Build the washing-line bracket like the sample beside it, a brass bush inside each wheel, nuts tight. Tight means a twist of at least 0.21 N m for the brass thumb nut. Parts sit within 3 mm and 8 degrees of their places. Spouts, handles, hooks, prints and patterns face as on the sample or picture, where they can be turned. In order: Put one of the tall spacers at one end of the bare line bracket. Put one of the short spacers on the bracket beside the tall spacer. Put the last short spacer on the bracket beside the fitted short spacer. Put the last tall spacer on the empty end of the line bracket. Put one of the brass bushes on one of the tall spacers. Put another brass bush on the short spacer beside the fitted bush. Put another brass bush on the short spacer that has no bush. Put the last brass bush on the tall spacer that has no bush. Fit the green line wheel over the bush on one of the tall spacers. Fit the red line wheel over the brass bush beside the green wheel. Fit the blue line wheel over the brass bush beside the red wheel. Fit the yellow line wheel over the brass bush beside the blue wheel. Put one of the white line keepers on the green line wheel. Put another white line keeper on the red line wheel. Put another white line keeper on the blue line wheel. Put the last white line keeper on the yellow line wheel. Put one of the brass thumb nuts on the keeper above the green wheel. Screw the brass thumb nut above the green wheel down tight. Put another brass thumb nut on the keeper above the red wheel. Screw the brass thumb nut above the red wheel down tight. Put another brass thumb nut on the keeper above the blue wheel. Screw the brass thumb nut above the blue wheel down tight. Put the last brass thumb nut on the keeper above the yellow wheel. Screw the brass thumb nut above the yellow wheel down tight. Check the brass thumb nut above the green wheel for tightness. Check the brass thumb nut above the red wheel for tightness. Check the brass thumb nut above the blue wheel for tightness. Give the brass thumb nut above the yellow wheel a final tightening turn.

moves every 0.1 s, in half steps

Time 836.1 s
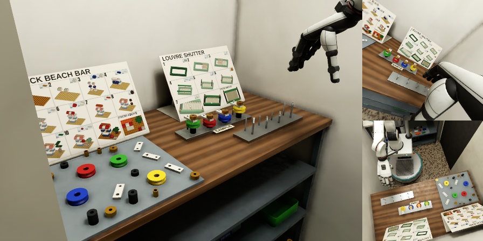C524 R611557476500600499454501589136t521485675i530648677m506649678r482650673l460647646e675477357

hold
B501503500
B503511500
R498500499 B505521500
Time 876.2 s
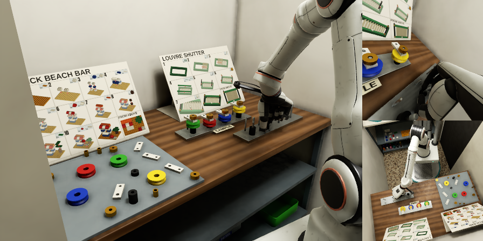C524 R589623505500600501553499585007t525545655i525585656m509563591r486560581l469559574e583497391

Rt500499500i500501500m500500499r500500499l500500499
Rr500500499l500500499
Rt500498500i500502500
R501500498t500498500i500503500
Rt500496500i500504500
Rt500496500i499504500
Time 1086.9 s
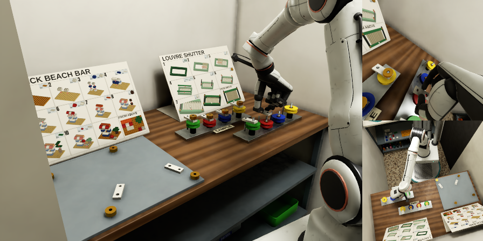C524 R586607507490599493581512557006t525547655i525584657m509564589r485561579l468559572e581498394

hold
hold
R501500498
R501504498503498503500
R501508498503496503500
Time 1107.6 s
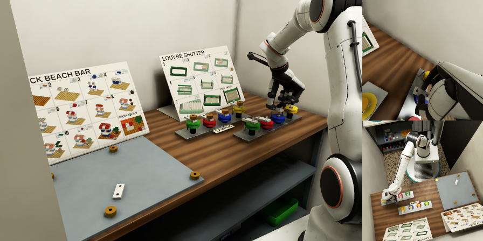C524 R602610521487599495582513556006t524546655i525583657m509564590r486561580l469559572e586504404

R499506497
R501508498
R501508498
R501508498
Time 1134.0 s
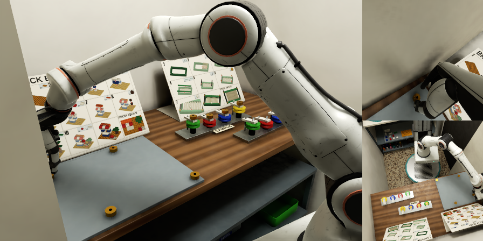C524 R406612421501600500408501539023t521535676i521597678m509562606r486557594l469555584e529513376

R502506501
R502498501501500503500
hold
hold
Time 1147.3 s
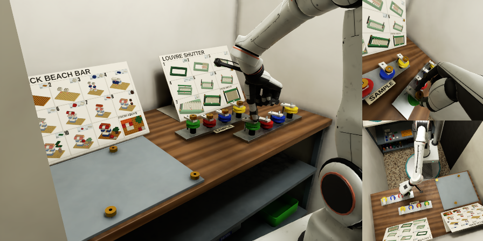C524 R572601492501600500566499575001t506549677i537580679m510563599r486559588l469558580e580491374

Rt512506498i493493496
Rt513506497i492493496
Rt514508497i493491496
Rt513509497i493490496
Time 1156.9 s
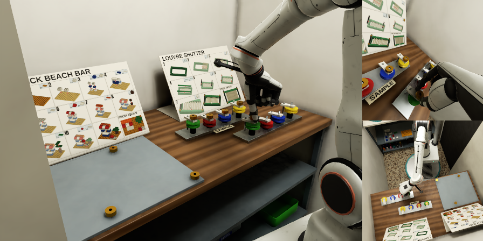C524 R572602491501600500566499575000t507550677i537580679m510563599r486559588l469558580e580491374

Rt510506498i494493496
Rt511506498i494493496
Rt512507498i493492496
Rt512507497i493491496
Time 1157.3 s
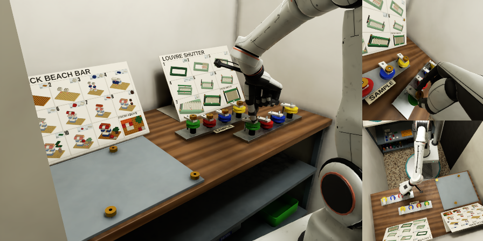C524 R572602491501600500566499575006t513546677i531584679m510563599r486559588l469558580e580491374

Rt511509497i493491496
Rt510510497i494490497
Rt509511497
Rt503498500i497501500
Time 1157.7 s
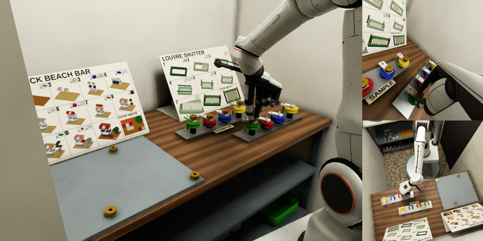C524 R572602491501600500566499575010t522544676i522586679m510563599r486559588l469558580e580491374

R500498500t501495500i499504500
Ri501504500
Rt495498500i506502500
Rt487502500i512498500
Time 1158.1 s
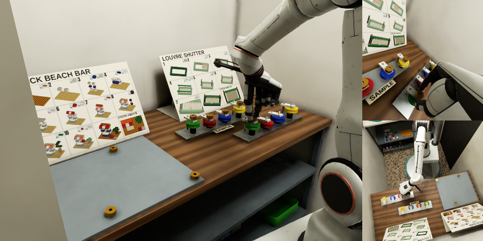C524 R572602492501600500566499575016t519539677i526590679m510563599r486559588l469558580e580491375

Rt483507500i515494500
Rt486508499i513492499
Rt495509499i505492499
Rt504510499i498490498
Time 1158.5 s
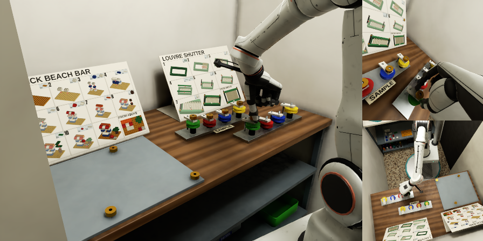C524 R572602492501600500566499575002t504549676i540580678m510563599r486559588l469558580e580491375

Rt509511499i494489497
Rt510507500
Ri495493498
Rt510506499i495493497
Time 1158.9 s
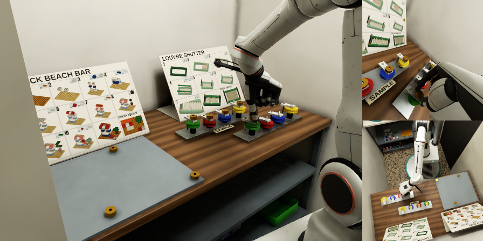C524 R572602491501600500566499575000t507550676i537580678m509563599r486559588l469558580e580491375

Rt511506498i494493497
Rt512506498i493493497
Rt513506498i492493497
Rt513508497i492492496
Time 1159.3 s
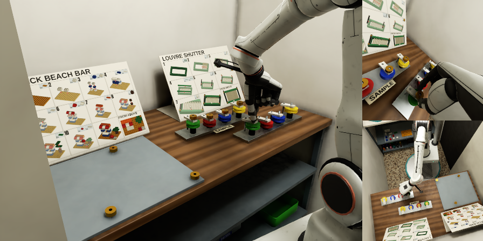C524 R572602492501600500566499575008t513545676i529584679m510563599r486559588l469558580e580491375

Rt513510497i494490496
Rt511511497i496489496
Rt506500500i497500500
Rt503498500i498503500
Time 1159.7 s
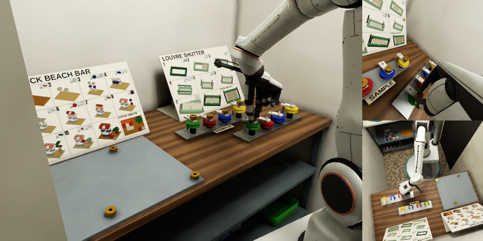C524 R572602491501600500566499575012t521542677i522587679m510563599r486559588l469558580e580491375

Rt502496500i500504500
Rt497497499i503502499
Rt490500500i510500500
Rt484505500i515495500
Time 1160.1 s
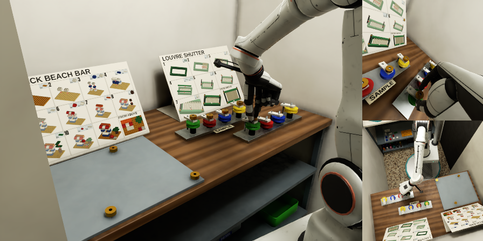C524 R572602491501600500566499575016t515539676i529589678m510563599r486559588l469558580e580491375

Rt484509500i515492500
Rt491509499i508492499
Rt501510499i500491498
Rt508511499i495489498
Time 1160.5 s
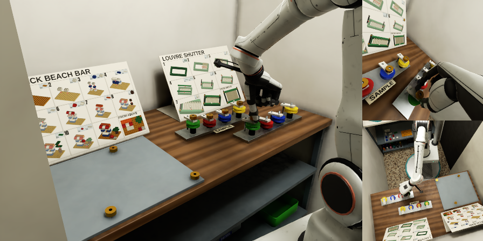C524 R572602491501600500566499575000t504550676i539579678m509563599r486559588l469558580e580491375

Rt509511499i494489497
Rt510507500i495492498
Rt510506499i494493497
Rt511506499i494493497
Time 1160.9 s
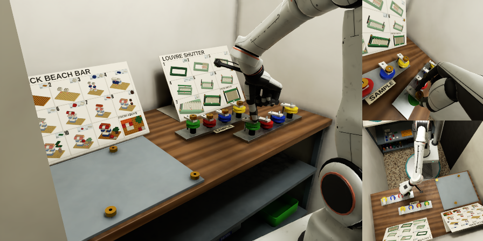C524 R572602492501600500566499575002t508549677i536581679m509563599r486559588l469558580e580491374

Rt511506498i493493496
Rt512507497i493492496
R501500498t512508497i493492496
Rt512509497i494491497
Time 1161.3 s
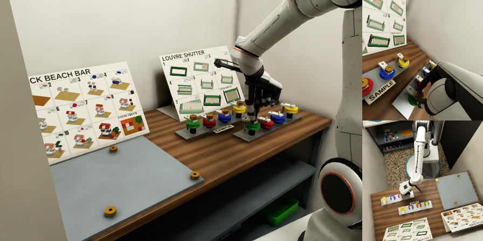C524 R572602491501600500566499575008t516544676i528585678m509563599r486559588l469558580e580491375

Rt510511497i495490497
Rt508511497
Rt503498500i498502500
Rt501495500i499505500
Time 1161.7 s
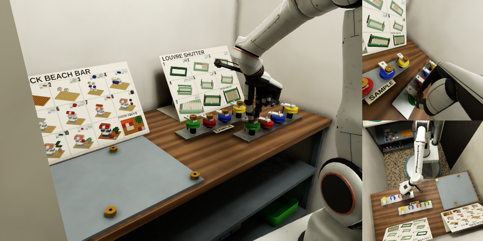C524 R572602491501600500566499575012t522542677i522587679m510563599r486559588l469558580e580491375

Rt499496500i501504500
Rt493498500i507502500
Rt486503500i513497500
Rt483507500i515493500
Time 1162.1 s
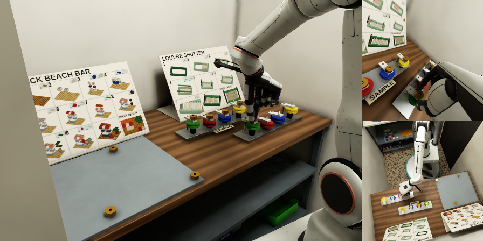C524 R572602491501600500566499575013t511541677i533588679m510563599r486559588l469558580e580491375

Rt488509499i511492499
Rt497509499i504492499
Rt505511499i497490498
Rt509511499i494488497
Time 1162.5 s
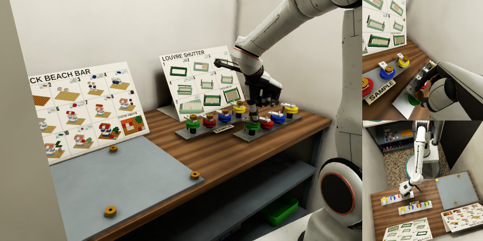C524 R572602491501600500566499575000t505551676i539579678m510563599r486559588l469558580e580491375

Rt509506500i494492498
R501500498t509506499
Rt510505499i495493497
Rt511506498i494493496
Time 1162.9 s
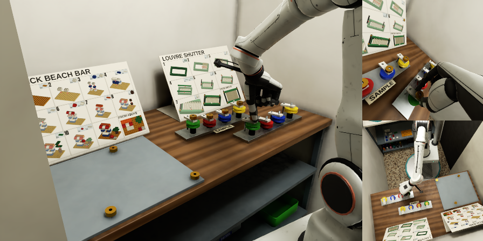C524 R572602492501600500566499575002t508549676i535581679m510563599r486559588l469558580e580491375

Rt512506498i493493496
Rt513507498i493493497
Rt513508497i493491496
Rt512510497i494490497
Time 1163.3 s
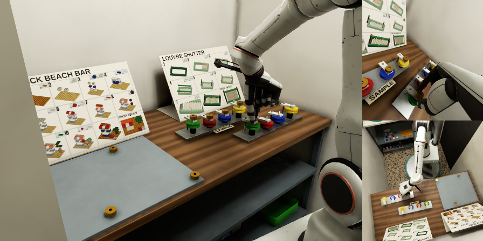C524 R572602491501600500566499575010t516544676i526586679m510563599r486559588l469558580e580491375

Rt511511497
Rt504500500i497500500
Rt503497500i499503500
Rt501496499i500504499
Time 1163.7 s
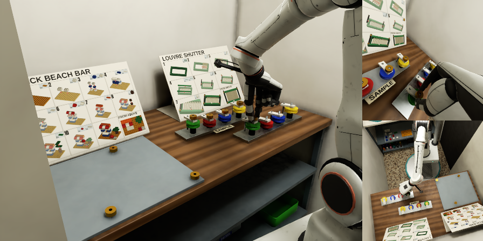C524 R572602491501600500566499575014t521541677i522588679m510563599r486559588l469558580e580491374

Rt497498499i505502499
Rt489501500i511499500
Rt483506500i515495500
Rt485508500i514492500
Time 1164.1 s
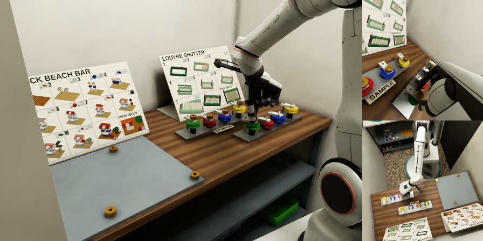C524 R572602491501600500566499575011t507543676i536586678m510563599r486559588l469558580e580491375

Rt493509500i507492500
Rt503510500i499490499
Rt508511499i494488497
Rt510507499i494491497
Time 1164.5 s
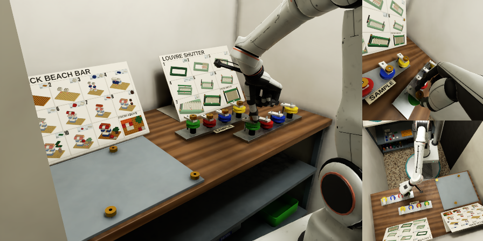C524 R572602491501600500566499575000t505550676i539579679m509563599r486559588l469558580e580491375

Ri494492497
Rt510506499i494492497
Rt511507499i494492497
Rt512507498i493492496
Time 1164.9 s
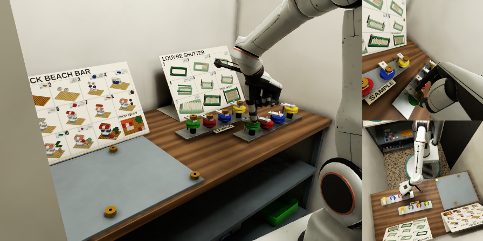C524 R572602491501600500566499575004t510547677i535582679m510563599r486559588l469558580e580491375

Rt512508498i492492496
Rt512509497i493491496
Rt511510497i494490496
Rt509511496i496489496
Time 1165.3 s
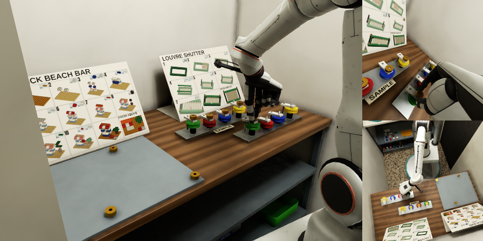C524 R572602491501600500566499575009t519544677i524586679m510563599r486559588l469558580e580491375

Rt504499499i496500499
Rt502497500i499502500
Rt501495500i500504500
Rt498497500i502503500
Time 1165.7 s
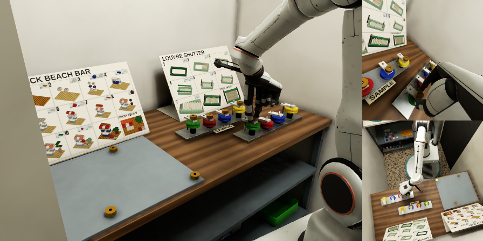C524 R572602491501600500566499575015t522540676i522589678m510563599r486559588l469558580e580491375

Rt491499500i508501500
Rt485504500i514497500
Rt484508500i516493500
Rt490509499i510492499
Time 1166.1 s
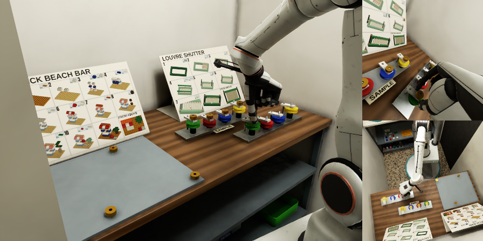C524 R572602491501600500566499575008t505544677i539585679m510563599r486559588l469558580e580491375

Rt499510499i502491498
Rt506511499i495489498
Rt508511499i493488497
Rt509506500i495492498
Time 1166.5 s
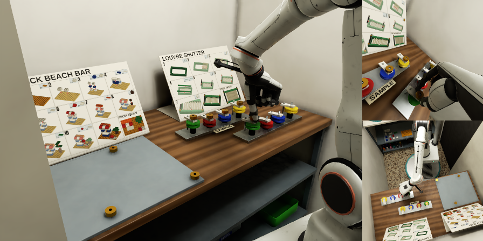C524 R572602492501600500566499575000t506551676i538579678m509563599r486559588l469558580e580491375

Rt509505499i495493497
Rt511505499i495494497
Rt511505498i493494497
R501500498t512506498i493493497
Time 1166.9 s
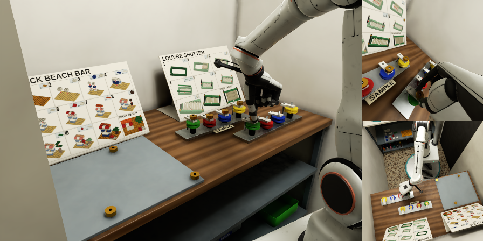C524 R572602492501600500566499575004t510547676i533582679m509563599r486559588l469558580e580491375

Rt513507498i493492497
Rt513509497i494491496
Rt512510497i495490496
Ri497489497
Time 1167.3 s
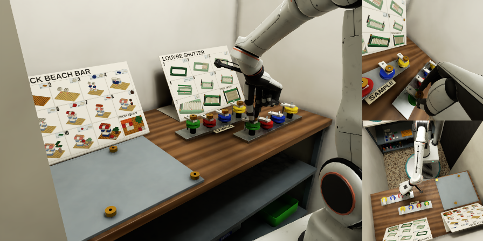C524 R572602491501600500566499575010t519543676i524586678m510563599r486559588l469558580e580491375

Rt504499500i497501500
Rt502496500i498504500
Ri500504499
Rt495498500i506502500
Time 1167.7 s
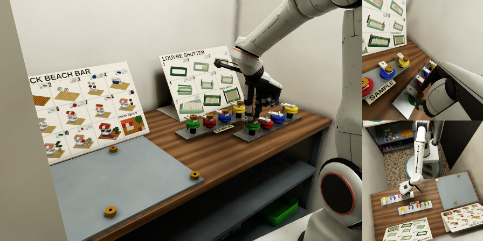C524 R572602491501600500566499575016t522539677i523589678m510563599r486559588l469558580e580491375

Rt487502500i512498500
Rt483507499i516494500
Rt486509500i513492500
Rt495509499i505492499
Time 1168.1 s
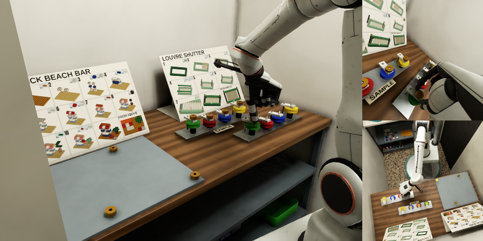C524 R572602491501600500566499575006t503546676i541583679m509563599r486559588l469558580e580491375

Rt504510499i497490498
Rt509511499i494488497
Rt510507500i495491498
Ri495492498
Rt510506499i494493497
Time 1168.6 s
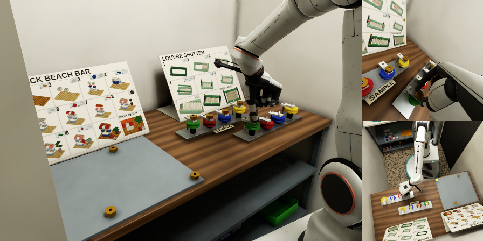C524 R572602491501600500566499575000t506550677i538580679m510563599r486559588l469558580e580491375

Rt511506498i493493496
Rt513506498i493493496
R501500498t514507497i493492496
Rt514508497i493491496
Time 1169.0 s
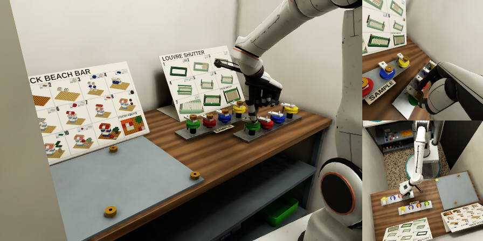C524 R572602491501600500566499575007t512545676i531585679m509563599r486559588l469558580e580491375

Rt512510497i493489496
Rt510511497
Rt503500500i497500500
Rt501497500i499503500
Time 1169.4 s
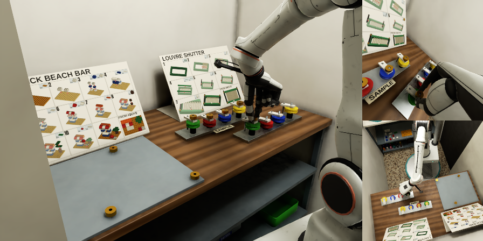C524 R572602491501600500566499575010t522543676i522586678m510563599r486559588l469558580e580491375

Rt500495500i500504500
Rt497497500i503503500
Rt490500500i510500500
Rt484505500i515495500
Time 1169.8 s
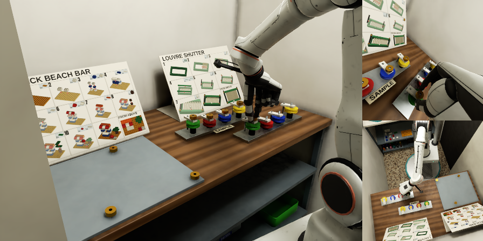C524 R572602491501600500566499575016t518539676i526590679m510563599r486559588l469558580e580491375

Rt484509500i515492500
Rt491509499i508492499
Rt501510499i500491498
Rt508511499i495489497
